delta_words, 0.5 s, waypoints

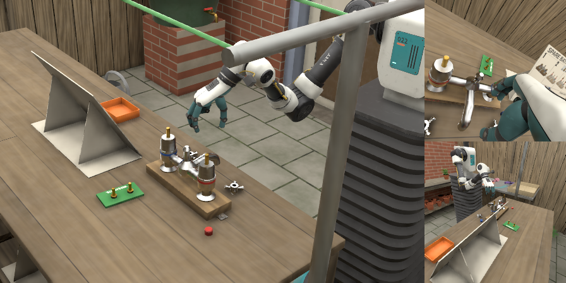R 6 769 1387, 0 100 0, -96 0 -29, 61, tips 15 7 125, 24 83 126, 6 82 125, -10 40 66, -22 39 59. Base. Camera 949, 1 51 86, 100 -2 0

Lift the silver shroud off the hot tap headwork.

R left 5 up 13 near 120 ccw 19 close 9t500504500i500499500m500500500r500500500l501500500 B500500500
